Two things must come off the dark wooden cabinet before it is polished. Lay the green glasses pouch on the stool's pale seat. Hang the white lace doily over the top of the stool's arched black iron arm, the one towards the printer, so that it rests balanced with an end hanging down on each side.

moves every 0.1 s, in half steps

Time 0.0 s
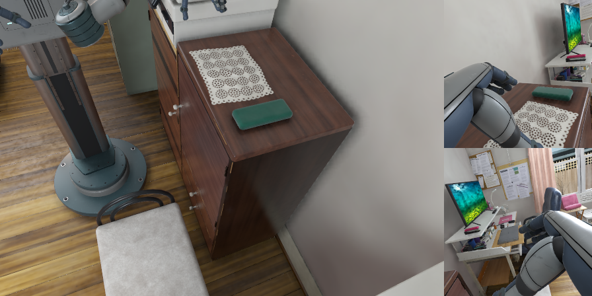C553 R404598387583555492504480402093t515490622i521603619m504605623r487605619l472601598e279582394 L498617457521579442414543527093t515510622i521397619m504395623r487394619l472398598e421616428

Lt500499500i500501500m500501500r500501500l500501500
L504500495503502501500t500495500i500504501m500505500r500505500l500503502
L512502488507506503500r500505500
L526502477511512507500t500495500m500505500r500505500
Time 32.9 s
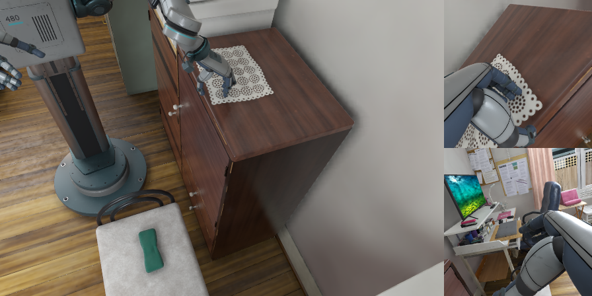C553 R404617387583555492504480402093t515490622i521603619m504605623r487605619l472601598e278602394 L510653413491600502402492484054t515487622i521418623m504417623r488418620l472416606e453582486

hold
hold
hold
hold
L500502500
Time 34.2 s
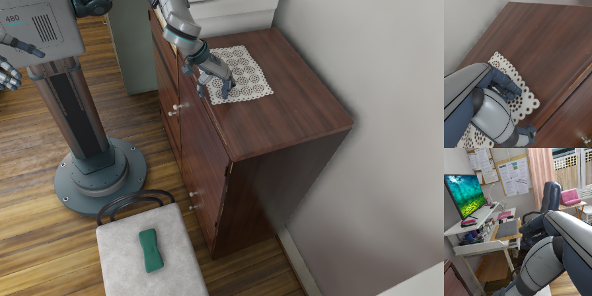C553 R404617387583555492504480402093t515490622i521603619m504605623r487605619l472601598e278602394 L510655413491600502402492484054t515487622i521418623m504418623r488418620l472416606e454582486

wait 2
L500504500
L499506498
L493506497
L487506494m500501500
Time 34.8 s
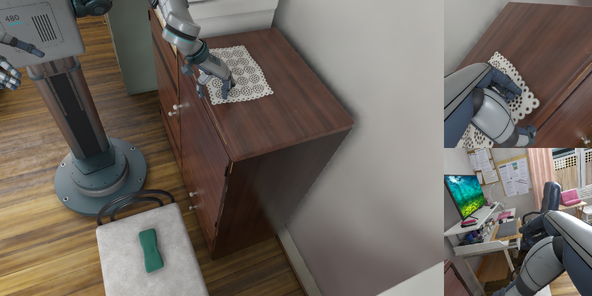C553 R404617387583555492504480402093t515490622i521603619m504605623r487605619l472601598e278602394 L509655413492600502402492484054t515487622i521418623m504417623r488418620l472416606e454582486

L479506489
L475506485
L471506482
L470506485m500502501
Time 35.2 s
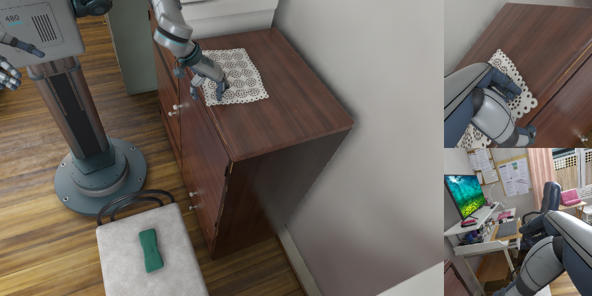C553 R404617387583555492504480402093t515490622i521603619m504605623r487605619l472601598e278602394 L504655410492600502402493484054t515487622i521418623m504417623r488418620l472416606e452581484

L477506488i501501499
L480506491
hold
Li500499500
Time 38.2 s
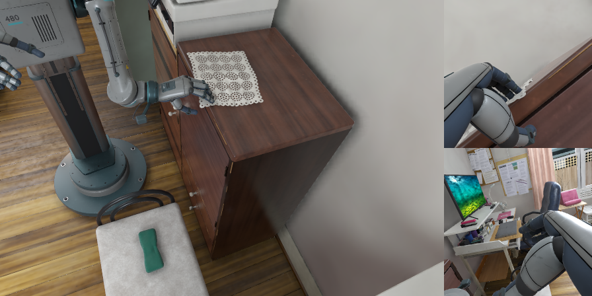C553 R404617387583555492504480402093t515490622i521603619m504605623r487605619l472601598e278602394 L501662409571569512432573489052t515486622i521418623m504419623r488419620l472417606e426583452

L511494503499500498500t500496500r500505500l500504501
L515494502i500505500m500506499r500505500l500503501
L516494500i500505500m500506500r500506500l500503501
L512494500t500498500m500505500r500506500l500505501
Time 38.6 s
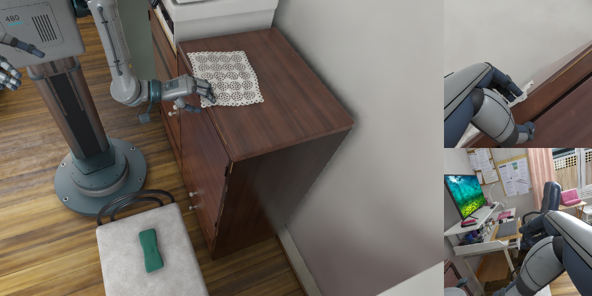C553 R404617387583555492504480402093t515490622i521603619m504605623r487605619l472601598e278602394 L504661409572568512433573489041t515482622i521426623m504426623r488426620l473422607e426583453

L507494500t500497500i500504500m500505500r500506500l500505501
L502492499t500496500i500504500m500505500r500506500l500505500
L499492498t500495500i500504500m500505500r500506500l500504500
L495494499t500495500i500504500m500505500r500506500l500504500
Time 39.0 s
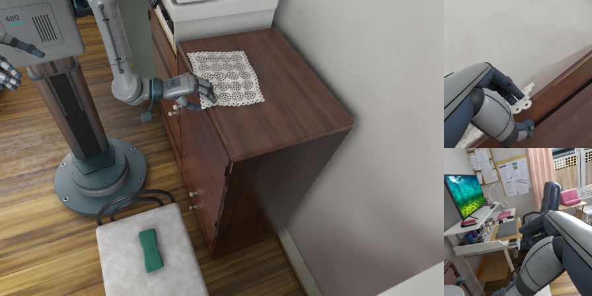C553 R404617387583555492504480402093t515490622i521603619m504605623r487605619l472601598e278602394 L505659409572568512433573489031t515478622i521431623m504432623r488434620l473429608e427582454

L495494499t500495500i500504500m500505500r500506500l500506500
L496494500t499495500i500504500m500505500r500506500l500506500
L496494500t499495500i500504500m500505500r500506500l500505500
L496494500t500495500i500504500m499505500r500506500l500505500
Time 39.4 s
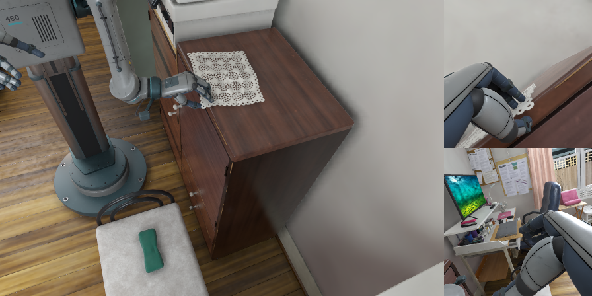C553 R404617387583555492504480402093t515490622i521603619m504605623r487605619l472601598e278602394 L503658409572568512433573489020t515472622i521436623m505439623r488442620l473435608e426581454

L497494499t500495500i500505499m499505500r500506500l500504500
L496496498t500495500i500504499m500505500r500506500l500505500
L495500499t500495500m500505500r500506500l500505500
Lt500495500m500505500r500505500l500505499
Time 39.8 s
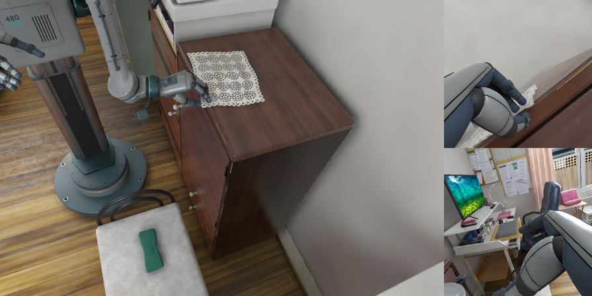C553 R404617387583555492504480402093t515490622i521603619m504605623r487605619l472601598e278602394 L503657408572568512433573489008t515466622i521441622m504445623r488449620l473441608e425581455

L496500500t500495500i500499501m500505500l500505499
Lt500494500m500506500r500503499
L497502499t500494500l500501500
Lt500494500i500503499
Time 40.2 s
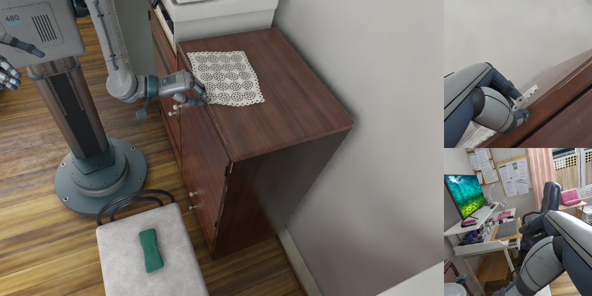C553 R404617387583555492504480402093t515490622i521603619m504605623r487605619l472601598e278602394 L502657408572568512433573489001t515460622i521440622m503449625r487452620l473446607e425581455

Lt500494499i500505499
Lt500494499i500502499l500501500
Li500498500l500504499
Li500504499
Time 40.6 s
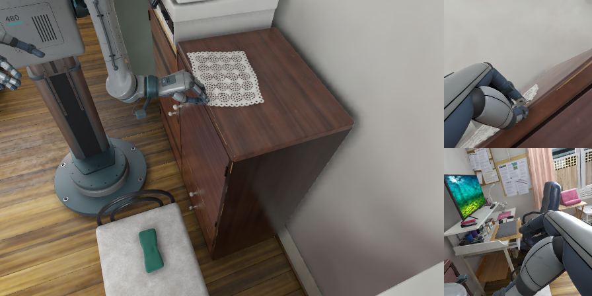C553 R404617387583555492504480402093t515490622i521603619m504605623r487605619l472601598e278602394 L502657408572568512433573489000t515457623i521442622m503448625r487452620l473448606e424581455

hold
L500502500
L500500500t500499499i500505499
L500498500
L500494500i500505499
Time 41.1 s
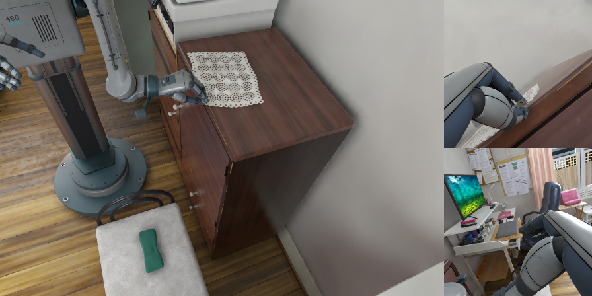C553 R404617387583555492504480402093t515490622i521603619m504605623r487605619l472601598e278602394 L502657408572568512433573489000t515458623i522445621m503449625r488452620l473450606e424580455

L500486500i500505498
L499476498t500498499i499506498
L496464498t500493497i499504499m501504498
L495454499t501487494i499506498m501506497
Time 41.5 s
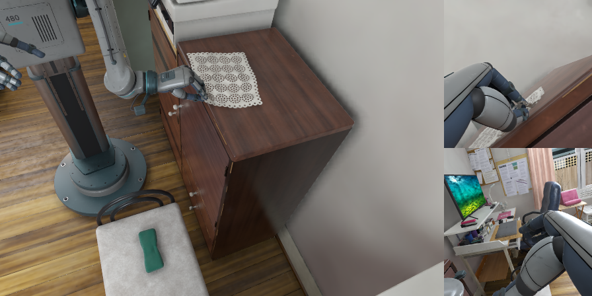C553 R404617387583555492504480402093t515490622i521603619m504605623r487605619l472601598e278602394 L501652408572568512432573489000t515459623i521447621m504450624r488452620l473450606e423578457

L493448500t502482492i499508497m501507496
L495456499
L496472498
L499486498
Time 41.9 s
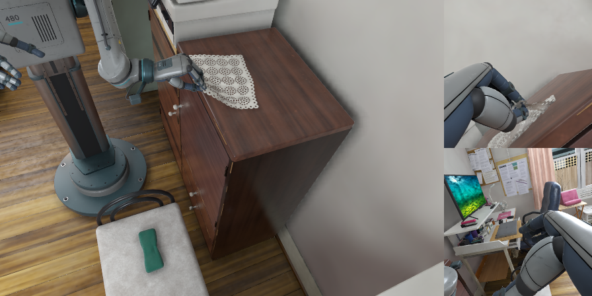C553 R404617387583555492504480402093t515490622i521603619m504605623r487605619l472601598e278602394 L500643408572569512432573489000t515458622i521447620m504451624r488452620l473450606e421575462

hold
hold
L500500500
L499500498498502501500
L497496490497506502500
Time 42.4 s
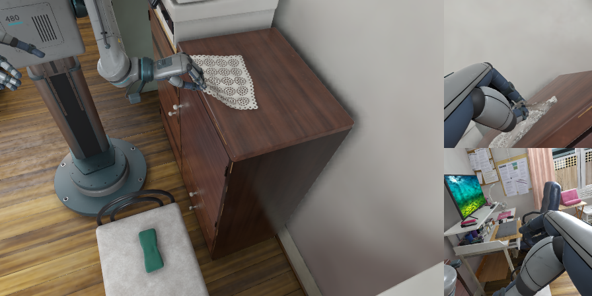C553 R404617387583555492504480402093t515490622i521603619m504605623r487605619l472601598e278602394 L500642407572569511432573489000t515458622i521447620m504451624r488452620l473450606e420574462

L492492479495510503500
L486486462490518506500
L482480446485524509500
L478476436484530512500
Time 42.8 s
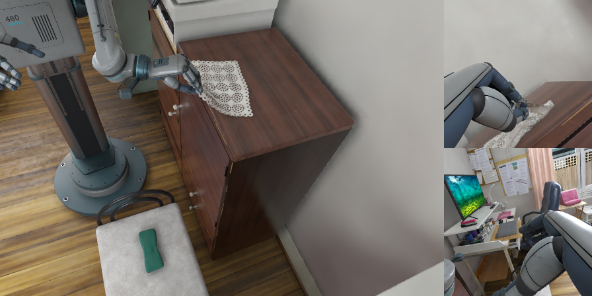C553 R404617387583555492504480402093t515490622i521603619m504605623r487605619l472601598e278602394 L497639399569572497428569492000t515458622i521447620m504451624r488452620l473450606e422572466

L477476434484532512500
L479476433481532511500
L479476433481532511500
L479476433482532513500
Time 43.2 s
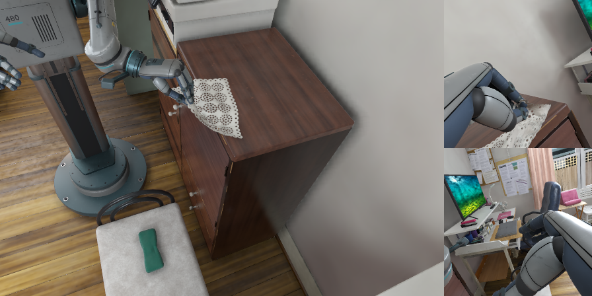C553 R404617387583555492504480402093t515490622i521603619m504605623r487605619l472601598e278602394 L492634383559576472421562502000t515458622i521447620m504451624r488452620l473450606e428571472

L479480433482532513500
L476490440482530513500
L475500447483530510500
L472514456486528508500
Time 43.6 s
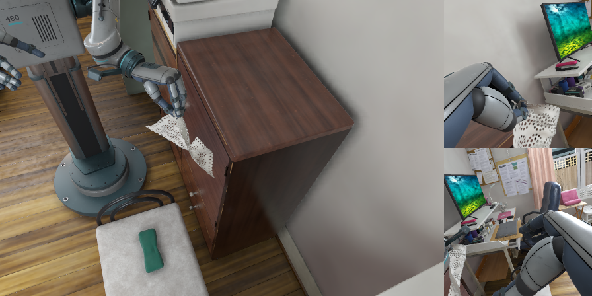C553 R404617387583555492504480402093t515490622i521603619m504605623r487605619l472601598e278602394 L486631370543576451418555512000t515458622i521447620m504451624r488452620l473450606e436573475

L467530464489528509500
L464544475491526508500
L464556482494524506500
L460572491496522505500
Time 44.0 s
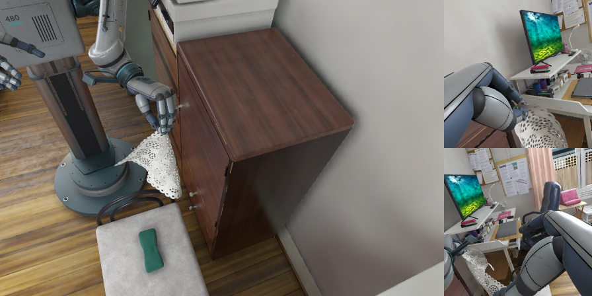C553 R404617387583555492504480402093t515490622i521603619m504605623r487605619l472601598e278602394 L478640363529574439418552525000t515458622i521447620m504451624r488452620l473450606e442577474

L456584501496520505500
L455592506499520505500
L452598510500520504500
L455598510499518503500
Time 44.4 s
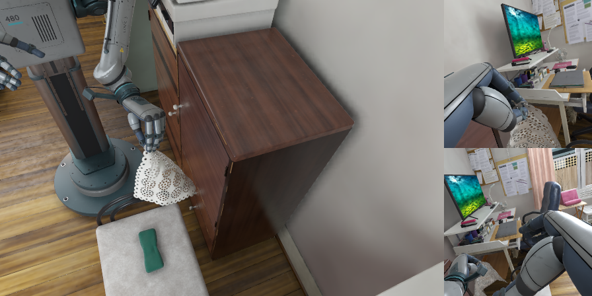C553 R404617387583555492504480402093t515490622i521603619m504605623r487605619l472601598e278602394 L468660364517574435421550536000t515458622i521447620m504451624r488452620l473450606e447583470

L453600512499518503500
L454598509499518503500
L452600510500520504500
L452600510500520504500
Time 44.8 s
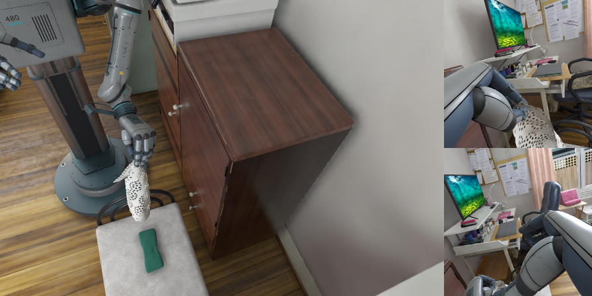C553 R404617387583555492504480402093t515490622i521603619m504605623r487605619l472601598e278602394 L457681366506574433426548547000t515457622i521447620m504451624r488452620l473450606e451592461

L455600510499520503500
L460598507499518503500
L465602507499518503500e514576461
L473602505499518503500
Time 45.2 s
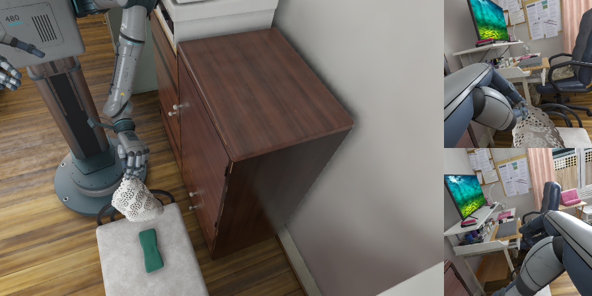C553 R404617387583555492504480402093t515490622i521603619m504605623r487605619l472601598e279602394 L448703368495574433432547556000t515457622i521447620m504450624r488452620l473450606e454607452

L479606503500520504500
L485606502500520504500
L490606503499518503500
L494602506499518503500
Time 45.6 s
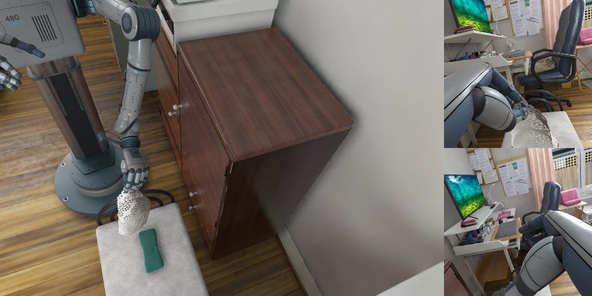C553 R404617387583555492504480402093t515490622i521603619m504605623r487605619l472601598e278602394 L444727368484574434439545566000t515457622i521447620m504450624r488452620l473450606e455627446

L496596509499516503500
L496580516501512502500
L490562529501510502500
L483540542
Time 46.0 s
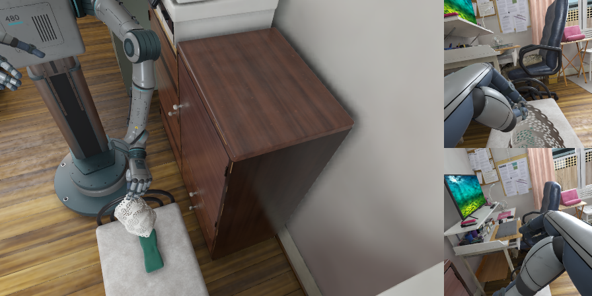C553 R404617387583555492504480402093t515490622i521603619m504605623r487605619l472601598e278602394 L442745372475573437446544572000t515457622i521447621m504450624r488452620l473450606e454642445

L480524552500502500500
L481514553
L482510548e512506512
L487506533
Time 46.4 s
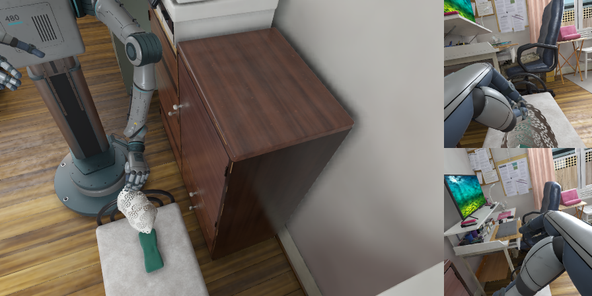C553 R404617387583555492504480402093t515490622i521603619m504605623r487605619l472601598e278602394 L438748383475573437447544572000t515457622i521447621m504450624r488452620l473450606e455645447

L491504520
hold
L499500503
hold
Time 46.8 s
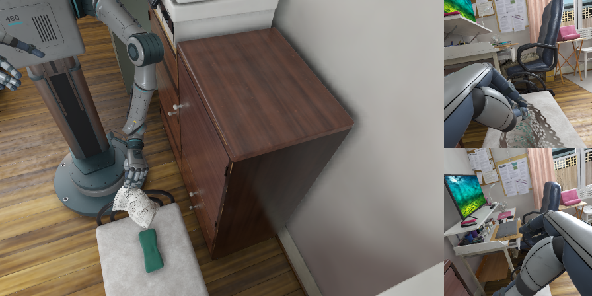C553 R404617387583555492504480402093t515490622i521603619m504605623r487605619l472601598e278602394 L436749386475573437447544572000t515457622i521447621m504450624r488452620l473450606e455645447

hold
hold
hold
hold
